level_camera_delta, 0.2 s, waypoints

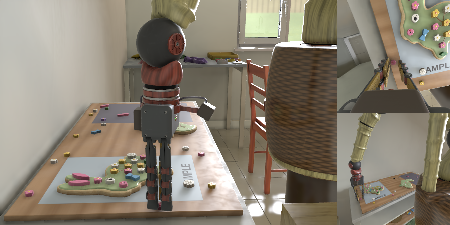R -15 312 593, -1 100 0, 19 0 98, 27. Base. Camera 353, 0 25 97, 100 1 0

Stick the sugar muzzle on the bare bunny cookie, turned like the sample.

R500506499500500500486 B500500500
